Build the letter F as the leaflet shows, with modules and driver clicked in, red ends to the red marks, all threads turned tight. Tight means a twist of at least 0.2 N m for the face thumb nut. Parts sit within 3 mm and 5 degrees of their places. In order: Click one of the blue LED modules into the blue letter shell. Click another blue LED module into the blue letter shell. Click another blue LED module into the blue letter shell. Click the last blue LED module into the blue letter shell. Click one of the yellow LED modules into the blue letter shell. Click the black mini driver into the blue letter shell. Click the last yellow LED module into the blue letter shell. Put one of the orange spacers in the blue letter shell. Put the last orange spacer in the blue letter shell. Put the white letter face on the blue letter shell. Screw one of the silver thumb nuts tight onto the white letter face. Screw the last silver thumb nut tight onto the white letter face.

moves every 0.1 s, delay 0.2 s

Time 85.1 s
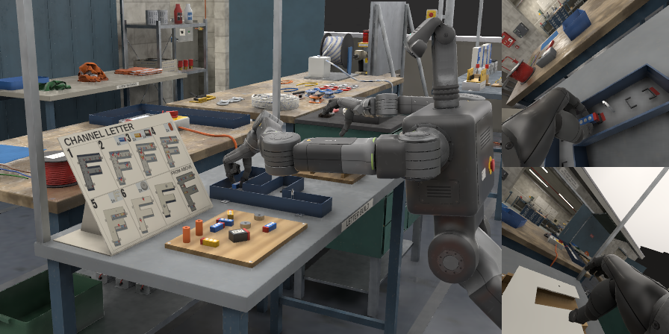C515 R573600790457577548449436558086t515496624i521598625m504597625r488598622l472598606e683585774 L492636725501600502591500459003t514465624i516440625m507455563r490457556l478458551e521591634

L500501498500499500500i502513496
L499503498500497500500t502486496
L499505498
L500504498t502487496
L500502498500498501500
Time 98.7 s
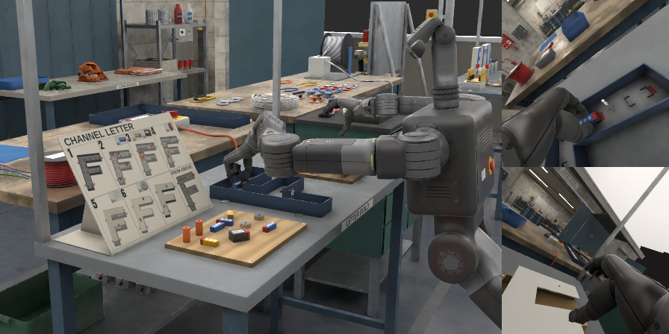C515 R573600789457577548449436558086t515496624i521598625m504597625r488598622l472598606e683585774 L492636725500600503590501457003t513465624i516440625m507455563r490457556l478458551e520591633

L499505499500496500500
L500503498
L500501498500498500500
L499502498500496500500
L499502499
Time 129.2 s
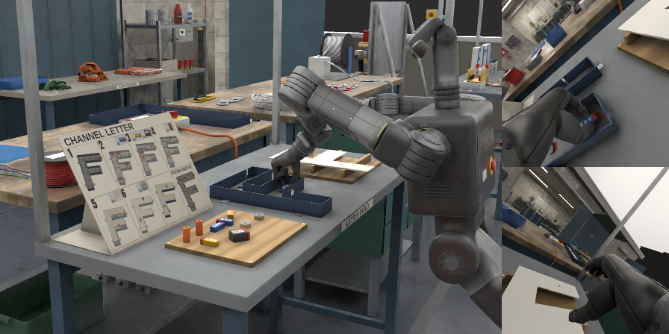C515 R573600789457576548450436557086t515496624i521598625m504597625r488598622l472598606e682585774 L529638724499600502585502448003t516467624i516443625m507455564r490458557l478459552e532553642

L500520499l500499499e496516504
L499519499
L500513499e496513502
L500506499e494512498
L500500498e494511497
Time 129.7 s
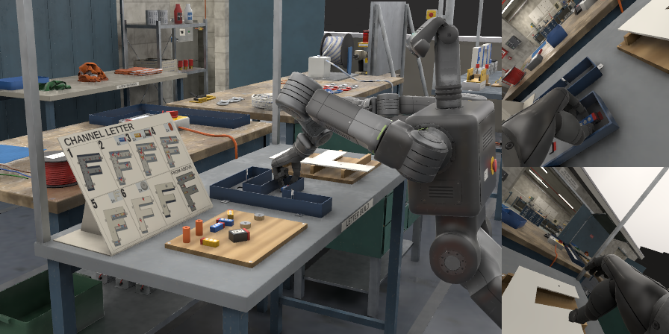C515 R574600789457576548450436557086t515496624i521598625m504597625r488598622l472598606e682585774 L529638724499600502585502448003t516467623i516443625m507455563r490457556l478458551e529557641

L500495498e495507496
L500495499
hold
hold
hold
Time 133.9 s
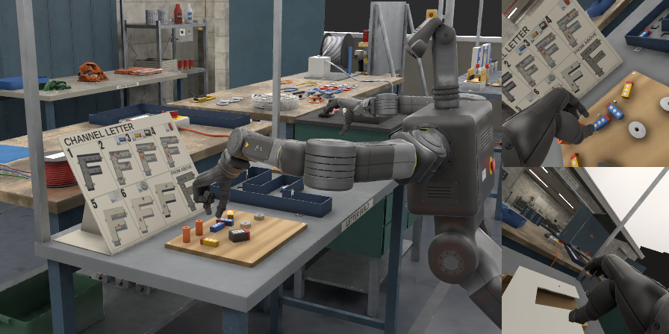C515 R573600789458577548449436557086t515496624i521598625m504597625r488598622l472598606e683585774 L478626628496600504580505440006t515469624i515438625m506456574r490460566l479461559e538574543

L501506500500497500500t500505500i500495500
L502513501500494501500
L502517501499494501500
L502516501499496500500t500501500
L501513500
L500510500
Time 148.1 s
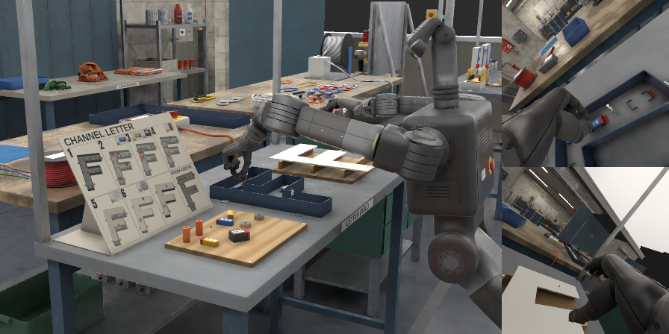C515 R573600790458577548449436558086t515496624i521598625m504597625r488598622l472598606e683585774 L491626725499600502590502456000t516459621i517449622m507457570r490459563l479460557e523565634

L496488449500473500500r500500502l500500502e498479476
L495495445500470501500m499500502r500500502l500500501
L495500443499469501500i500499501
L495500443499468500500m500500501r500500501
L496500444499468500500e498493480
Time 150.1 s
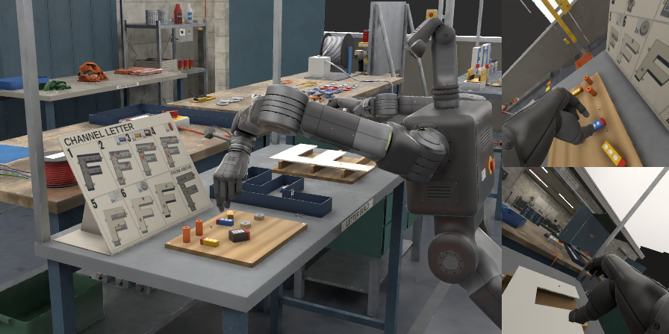C515 R573600790458577548449436558086t515496624i521598625m504597625r488598622l472598606e683585774 L484626640498600495537505593006t515469624i516438626m506457574r490460566l479461560e518557595

hold
hold
hold
L500500500
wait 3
L501506498t500505500i499495499
L502513497t500506500i499494499
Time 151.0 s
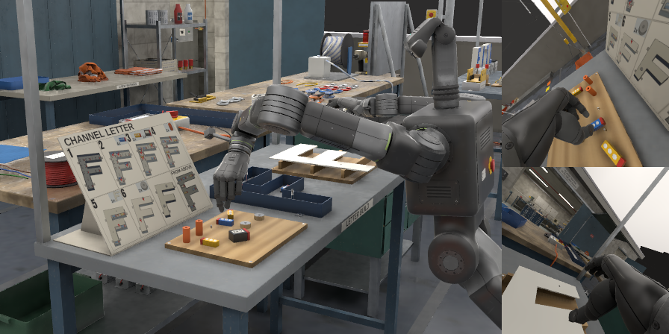C515 R573600789458577548449436558086t515496624i521598625m504597625r488598622l472598606e683585774 L484626641498600495538505592006t515469624i516438626m506457574r490460566l479461560e518557596

L501517497
L501516499
L500513499
L501509499501501500500
hold
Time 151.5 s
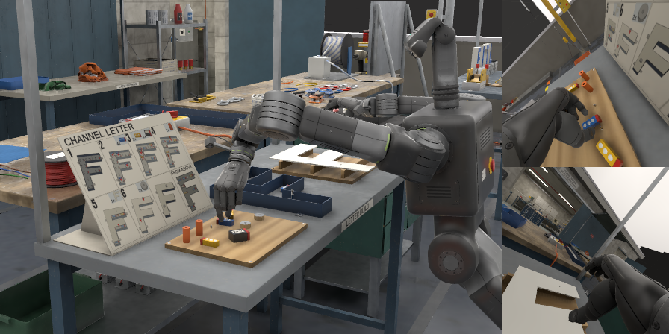C515 R573600789458577548449436558086t515496624i521598625m504597625r488598622l472598606e683585774 L484633640498600495538505592015t515474624i515432625m507457574r490460566l479461560e517560596

hold
L500499499
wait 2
Lt500495500i500503500
hold
Lt500495500i500503500
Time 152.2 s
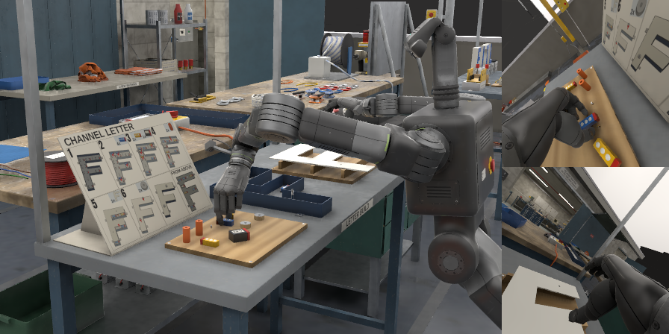C515 R573600789458577548449436558086t515496624i521598625m504597625r488598622l472598606e683585774 L484635640498600496538505592015t515474624i515432625m507457574r490460566l479461560e517561596

Lt500496500i500503500
Lt500497500i500503500
Lt500496500i500503500
Lt500496500i500504500
Lt500498500i500502500
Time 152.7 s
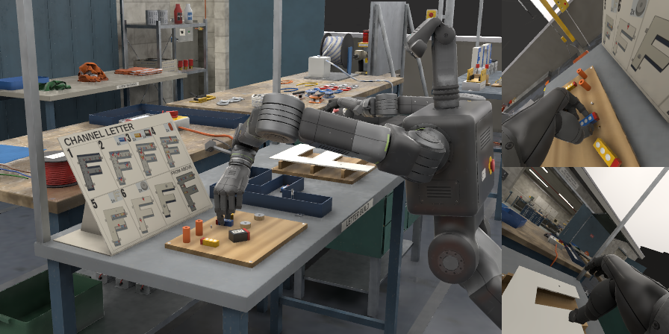C515 R573600789458577548449436558086t515496624i521598625m504597625r488598622l472598606e683585774 L484635640498600496538505592005t515467624i515437625m507457574r490460566l479461560e517561596

Lt501496499i501504499r500500499l500500499
Lt501491497i501509497m500500497r500500497l500500497
Lt501487495i502513495l501500497
Li502512496m500500497r500500497
Lt501486496i502513496m500500497r500500497l501499498
Lm500500497r500500497l501500498
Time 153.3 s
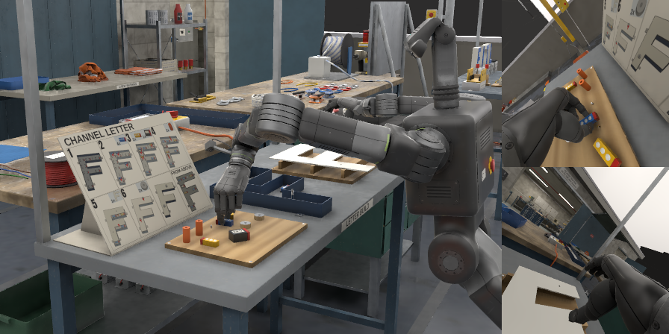C515 R573600789458577548449436558086t515496624i521598625m504597625r488598622l472598606e683585774 L484635640498600496538505592002t515465624i516439625m507457571r490460563l479461557e517561596

L501496499m500500497r500500497l500500498
L501491499m500500497r500500497l500500498
L501480499
L503467500500502500500m500500497r500499498l500499498
L513464506500510500500e508478496
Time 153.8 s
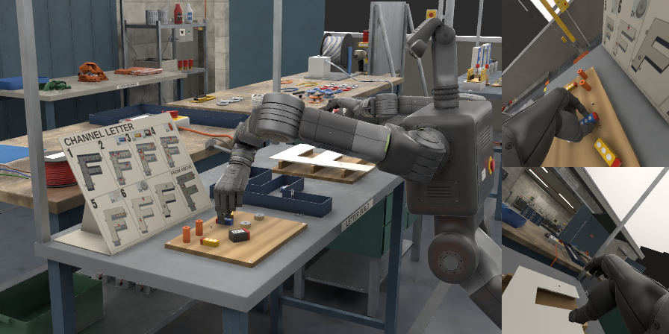C515 R573600789458577548449436558086t515496624i521598625m504597625r488598622l472598606e683585774 L484633640498600496538505592002t515465624i515439625m507456567r491460559l479460554e517560595

L527473514500521500500
L538485520500529501500m500499498r499499499l500499499
L543494523500534500500
L544498524500535500500
L543499523500534500500r500499499e504491504
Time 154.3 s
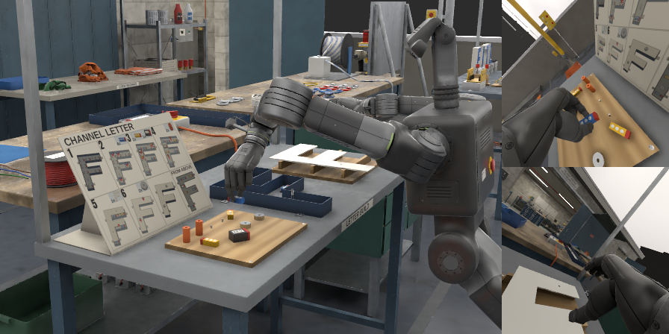C515 R573600789457577548449436558086t515496624i521598625m504597625r488598622l472598606e683585774 L496620647496600497566505575002t515465624i515439625m507456563r490459557l478459552e521551593

L543499523500534500500e504490506
L544500523500534500500e503492507
L544500523500535500500e502495508
L543500523500534499500e502495509
L542499523500534499500e502495510
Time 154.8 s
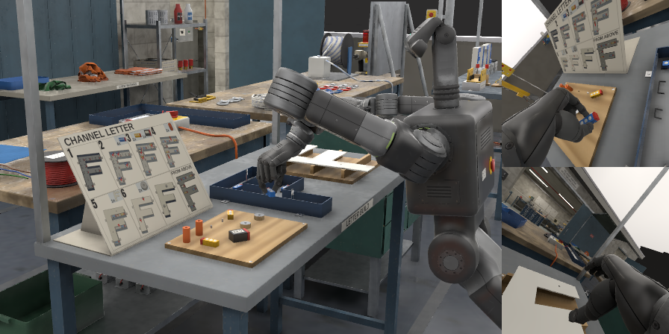C515 R573600789457577548449436557086t515496624i521598625m504597625r488598622l472598606e683585774 L517620659494600499596506528003t515465624i515439625m507455563r490458556l478458551e522547595

L542499523500534500500e501496511
L540503521500533500500e500501513
L534510518500528499500e498504513
L524517513501520499500
L513523507501510499500
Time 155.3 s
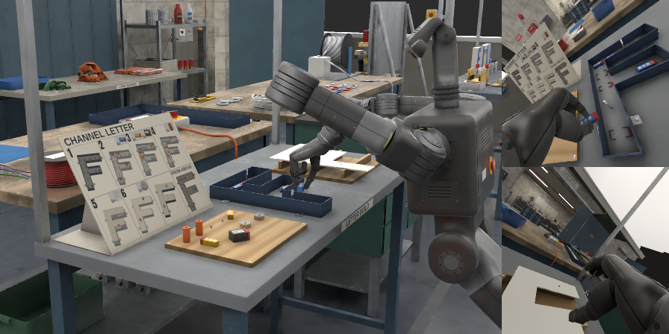C515 R573600790457577548449436558086t515496624i521598625m504597625r488598622l472598606e683585774 L540621672494600502593506463003t515465624i515439625m507455563r490458556l478458551e523546603

L504524502
L501521499500501500500
L500516499
L500512499
L500507499
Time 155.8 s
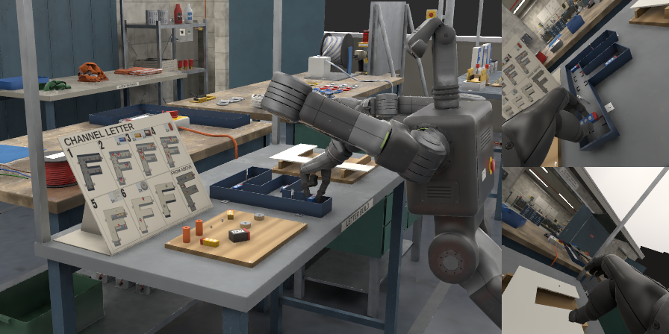C515 R573600789458577548449436558086t515496624i521598625m504597625r488598622l472598606e683585774 L545632675495600503587506450003t515465624i515439625m507455563r490458556l478458551e520553609

hold
L500500498
hold
hold
L500501500501499500500
L500502500501498499500e501501504
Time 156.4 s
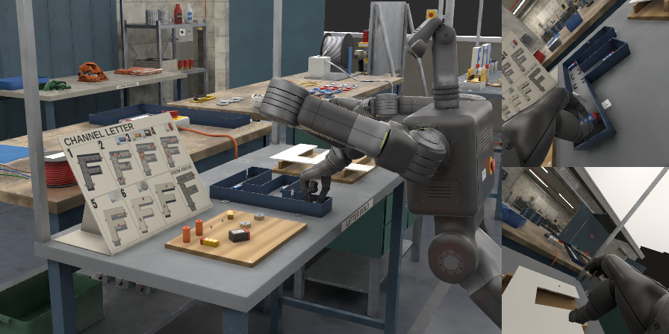C515 R573600789457577548449436557086t515496624i521598625m504597625r488598622l472598606e683585774 L545635675495600503587506451003t515465624i515439625m507455563r490458556l478458551e519555610

L501503499e500501503
L501502498e501500503
L500502498
L498500499
L499501500
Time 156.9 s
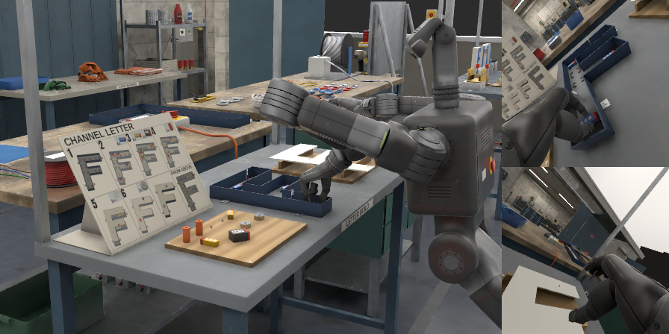C515 R573600789457577548449436557086t515496624i521598625m504597625r488598622l472598606e683585774 L546637675496600503588505452003t515464624i515439625m507455563r490458556l478458551e519555611

L500500501
L501501500
L501501499
hold
L500502499
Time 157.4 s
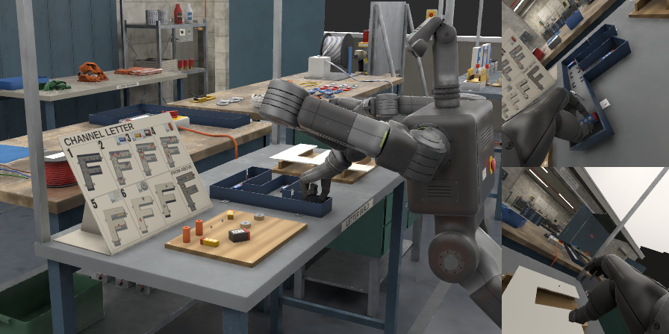C515 R573600789457577548449436557086t515496624i521598625m504597625r488598622l472598606e683585774 L546637676496600503588505452003t514465624i515439625m507455563r490458556l478458551e519556612

Lt503487495r500499499
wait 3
L500504498t503483494i503517494r500500501
L500508498t505470486i506529486m500500501l500500501
L500511499500500500500t507460477i509539477
L500515499t507460477i509539477
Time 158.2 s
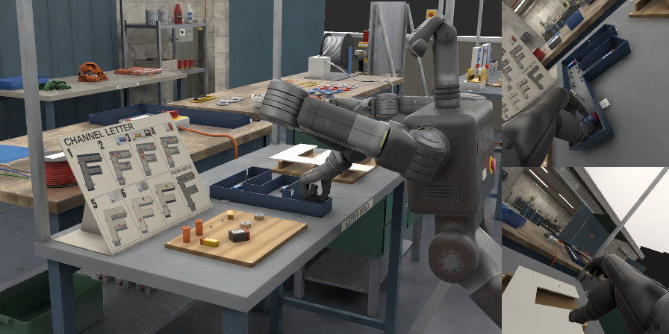C515 R573600789457577548449436557086t515496624i521598625m504597625r488598622l472598606e683585774 L546638675495600504588506452002t515464624i516439625m507455563r490457556l478458551e519557612

L499517499t507460477r500500499l500500499
L499519499i509540476m500500499
L498519499t507462478
L497518499
L497512500
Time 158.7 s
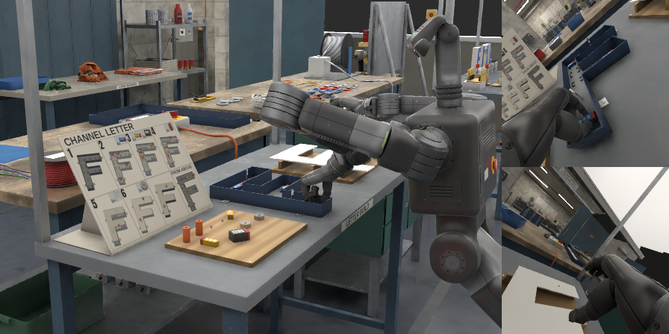C515 R574600789457576548450435557086t515496624i521598625m504597625r488598622l472598606e682585774 L546639675494600505588507452000t514461622i515438625m507455563r490457556l478458551e519558612

L498505499
L498499499e503495502
L498495500
L499495500
hold
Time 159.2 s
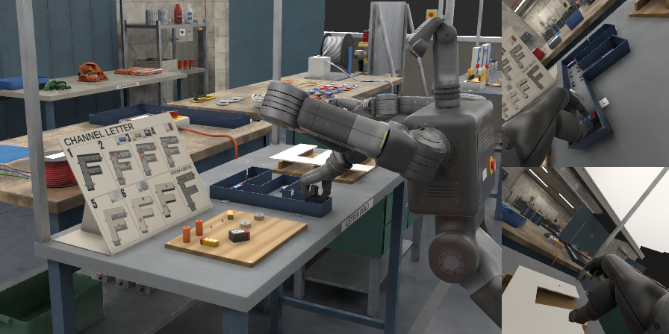C515 R573600790458577548449436558086t515496624i521598625m504597625r488598622l472598606e683585774 L546638675496600503588505452000t515462623i515438625m507455563r490457556l478458551e519556612

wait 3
Lt503478491i504522491
L499497500t501500500i500501500
Lt500501500i500499500
L500496499t500499499i500499500
hold
L500496499
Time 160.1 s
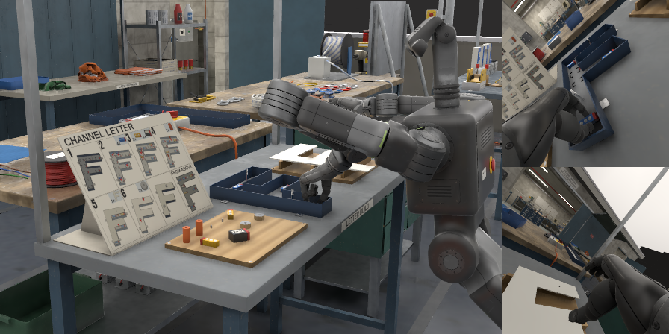C515 R573600789457577548449436557086t515496624i521598625m504597625r488598622l472598606e683584774 L546638675495600504588506452004t515466624i515438625m507455563r490457556l478458551e519556612

L500491499t501497500i500503500m499501511r500503510l501503508
L499484499t501491498i501509498m499501509r500502508l501502507
L499472498t501493498m500500504r500500503l501500503
L495463496500499500500t500506501i500498501m500500502r500500502l500500502e509478479
L480466491500495500500i499494502m500500502l500500502e508481468
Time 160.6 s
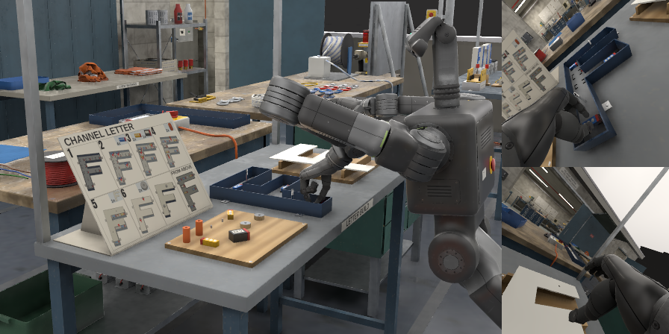C515 R573600789457577548449436558086t515496624i521598625m504597625r488598622l472598606e683585774 L545633676495600504588506452000t515462623i516441625m506457571r490460563l479461557e520553610

L464478486500491500500
L453489483500488500500m500500502r500500502l500500501
L449496482500487500500
L448500482500487500500
L449500482500487500500e501508476
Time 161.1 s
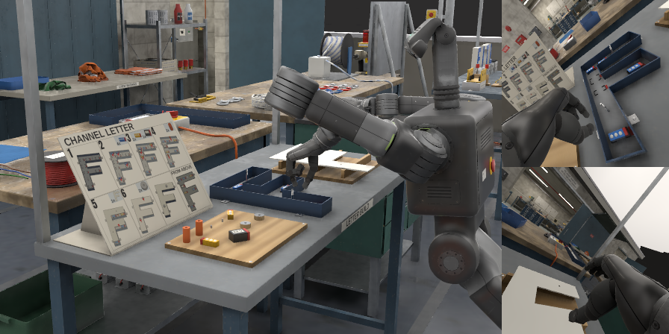C515 R573600789457577548449436557086t515496624i521598625m504597625r488598622l472598606e683585774 L530620670495600503593506464005t515468624i516439625m506457574r490460566l478461559e522549590

L450499482499487500500e501507481
L450499482499487501500e501505484
L449500481500487501500
L450501482500487501500
L459506485500490500500
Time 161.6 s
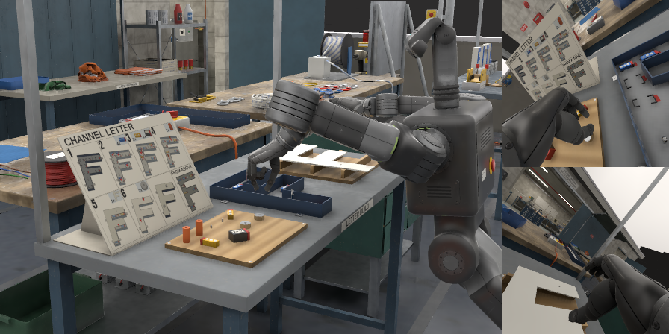C515 R573600789457577548449436557086t515496624i521598625m504597625r488598622l472598606e683585774 L503620661495600501599505487005t515468624i516438625m506457574r490460566l478461559e522553580

L472512489500493500500
L485514494500496501500
L495512498500498501500
L499506499
hold
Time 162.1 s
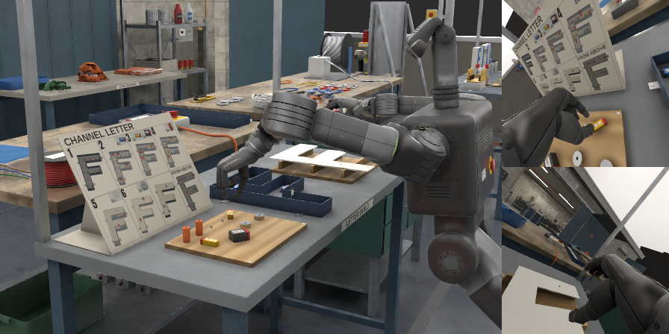C515 R573600789458577548449436557086t515496624i521598625m504597625r488598622l472598606e683585774 L487625655495600500600505500005t515468624i516438625m506457574r490460566l478461559e521557578

L501499499
hold
hold
L501507499500501500500t500506500i500494500e500499501
L501514499
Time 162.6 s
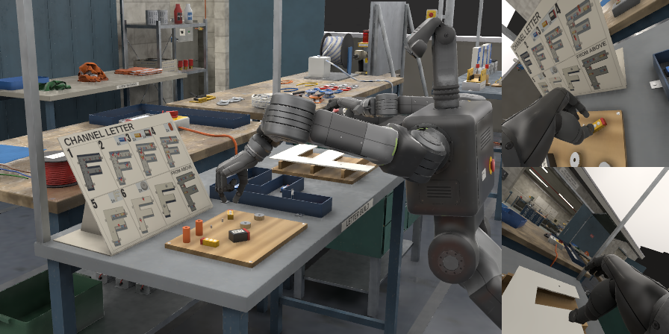C515 R573600789457577548449436557086t515496624i521598625m504597625r488598622l472598606e683585774 L487626655494600500600506501005t515468624i516438625m506457574r490460566l478461559e521558579

L501517499500501500500
L501515499
L501512499
L501509499
hold
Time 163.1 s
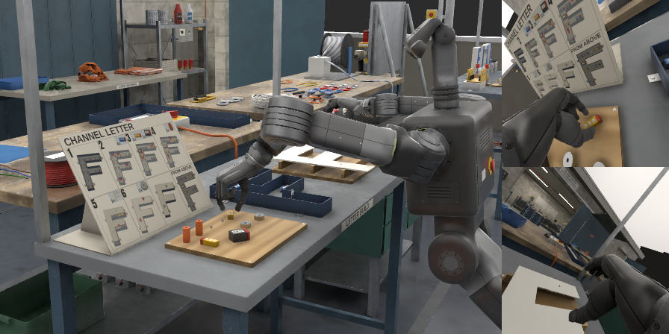C515 R573600789458577548449436557086t515496624i521598625m504597625r488598622l472598606e683585774 L487633655495600500600505500014t515474624i516433626m506457574r490460566l478461559e520561580

L500501499
hold
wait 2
Lt500496500i500505500
hold
Li500505500
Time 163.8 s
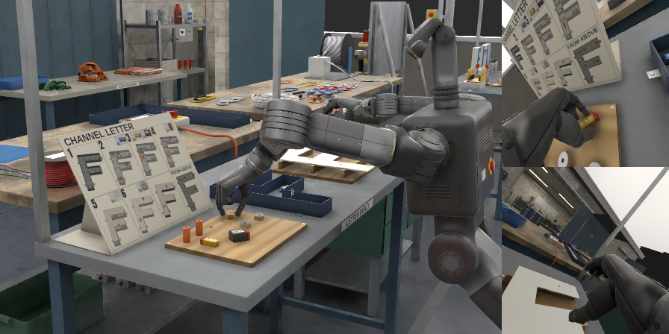C515 R573600789458577548449436557086t515496624i521598625m504597625r488598622l472598606e683585774 L487635655494600500600506500014t515474624i516433626m506457574r490460566l478461559e519562580

Lt500497501i500506500
Lt500497500i500506500
Lt500496500i501506500
Lt500497499i501504499
Lt500491498i501509497m500500498r500500498l501500499
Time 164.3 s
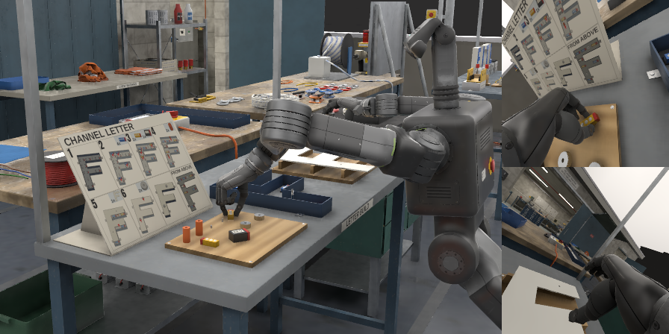C515 R573600789458577548449436557086t515496624i521598625m504597625r488598622l472598606e683585774 L487635655494600500600506500005t515469625i516441626m506457574r490460566l478461559e519562580

Lt501486495i502513494m500500497r500500497l501500497
Lt501485495i502514494m500500497
Lt502484495i503514495m500500497r500500497l501500497
Lm500500497r500500497
L501496499m500500497l500500498
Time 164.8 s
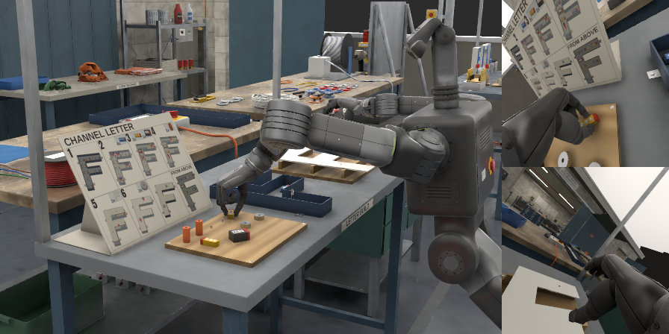C515 R573600789458577548449436557086t515496624i521598625m504597625r488598622l472598606e683585774 L487635655494600500600506500004t515468624i516442625m506457571r491460563l479461556e519562580

L501492499i501515495m500500497r499500497l500500498
L501482500
L501469501500501500500m500500497r500499497l500499498
L506465508500504500500e506482501
L515470521500508500500e504481511
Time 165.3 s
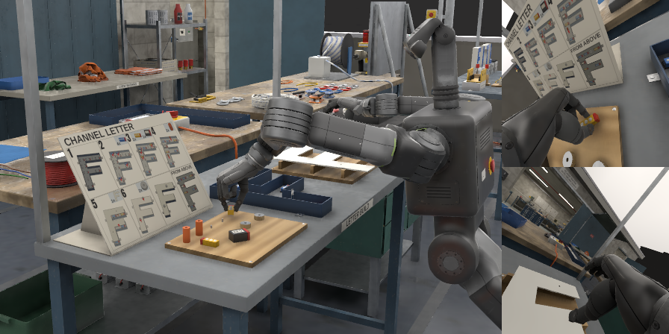C515 R573600789458577548449436557086t515496624i521598625m504597625r488598622l472598606e683585774 L488629656495600500600505499003t515467624i516442626m507456566r490460559l479460553e521559579

L523482533500513500500m500499498r499499498l500499499
L527492540500515500500
L527497542500516500500
L528499541500516500500r500498499l500499499e497496530
L528500540501516500500e499495531
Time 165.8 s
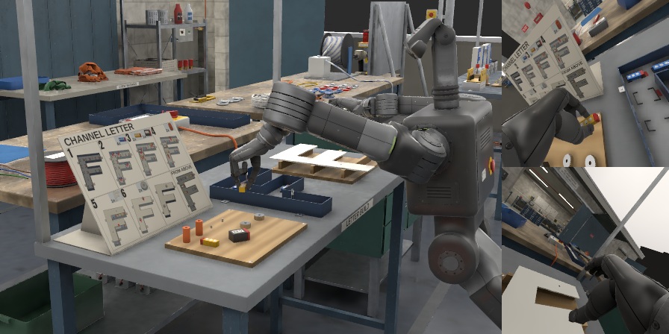C515 R573600789458577548449436558086t515496624i521598625m504597625r488598622l472598606e683585774 L499620673495600501597506477004t515468624i516442626m507455563r490459556l478459552e520553589

L528499541501517500500e500496532
L524505536501514500500e499501529
L518513526500511500500
L511520515500507500500
L505522506
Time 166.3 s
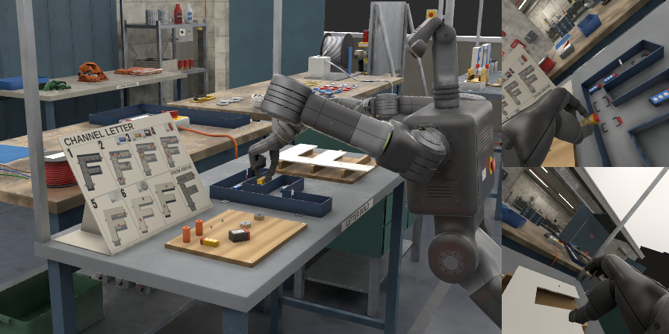C515 R573600790457577548449436558086t515496624i521598625m504597625r488598622l472598606e683585774 L511622691495600502589506455004t515467624i516442626m507455563r490457556l478458551e520552602

L502522501
L501519499501500500500
L500515498
L500511498
L500506499
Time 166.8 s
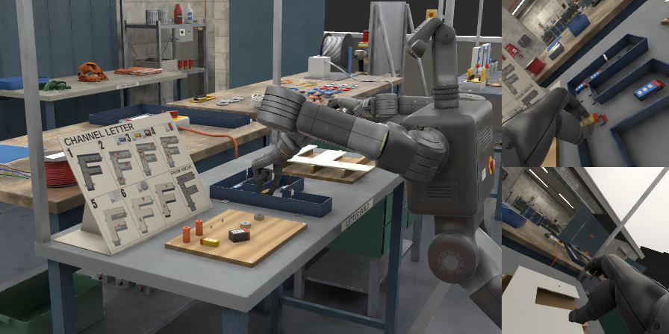C515 R573600789457577548449436557086t515496624i521598625m504597625r488598622l472598606e683585774 L513634694495600503587506451004t515467624i516442626m507455563r490457556l478458551e518559608

hold
Le500497501
Lt503485495
hold
L500500498
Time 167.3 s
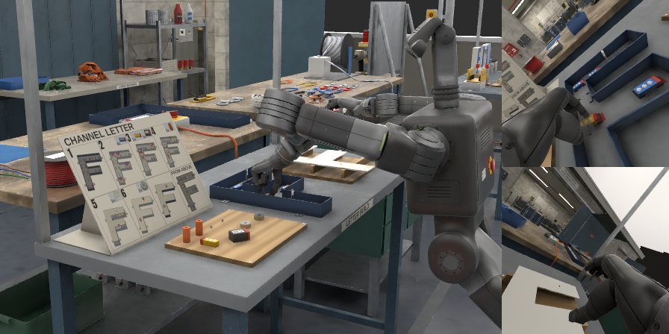C515 R573600789458577548449436558086t515496624i521598625m504597625r488598622l472598606e683585774 L513635694495600503587506451004t515468624i516442626m507455563r490457556l478458551e518560608

L500502499501499500500
L499503499
L499503498501499500500
hold
L500501498
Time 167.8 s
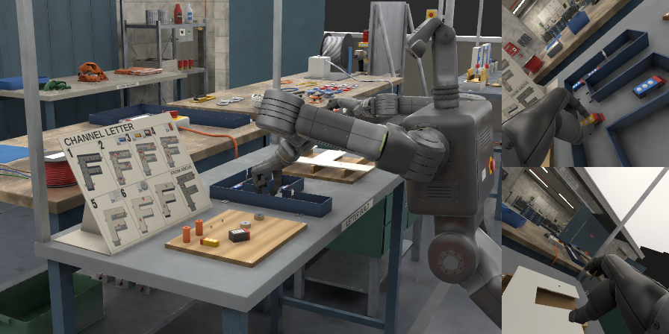C515 R573600790458577548449436558086t515496624i521598625m504597625r488598622l472598606e683585774 L512636694495600504587506452004t516467624i516442626m507455563r490457556l478458551e517561608

L499500499
L500501500
L501501501
L502501500
hold
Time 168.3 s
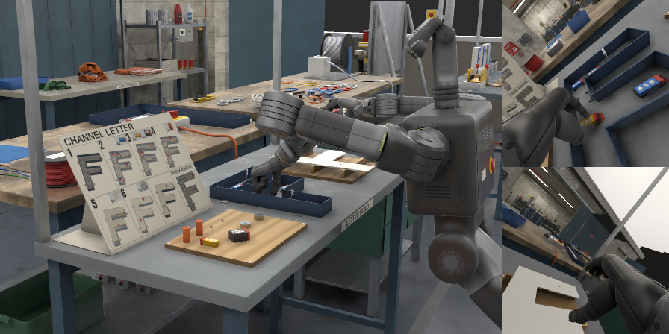C515 R573600789457577548449436557086t515496624i521598625m504597625r488598622l472598606e683585774 L512637694495600504588506452004t515468624i516442626m507455563r490457556l478458551e517561608

L501501498
L500502498
hold
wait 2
L500505499t503481494i504519492r500500501l500501501
L501508499t505468486i507532483m500500501l501501501
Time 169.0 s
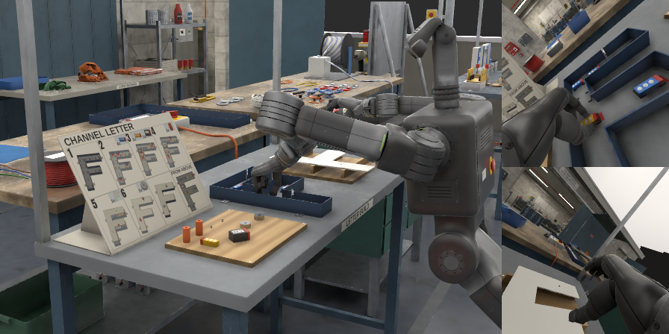C515 R573600789457577548449436558086t515496624i521598625m504597625r488598622l472598606e683585774 L512638694495600504587507452004t515468624i516442626m507455563r490457556l478458551e517562608

L501512499t506458477i508541473
L501516499499500499500t506457476m500499500
L500518498t506458477m500500499r500500499
L499520499m500500499l500499499e499508507
L499521499
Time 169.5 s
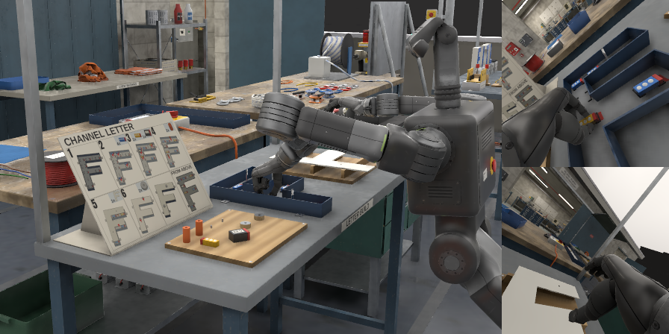C515 R574600789457576548450435557086t515496624i521598625m504597625r488598622l472598606e683585774 L513638694494600505588507452002t515465623i516441626m507455564r490457557l479459552e517563609

L498519499
L498513499
L498507499
L498501499
L499496499
